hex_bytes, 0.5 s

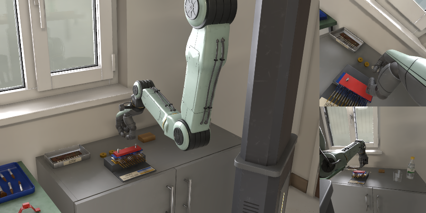R -126 746 1527, 5 99 -11, -57 12 81, 9, tips 22 35 128, 24 75 130, 8 52 90, -13 48 79. Base. Camera 1653, 1 36 93, 100 -2 0

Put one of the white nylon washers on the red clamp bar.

630B278E76DF7C6804F2380181F8078037E87FA7F37FF8048017F9810800800800
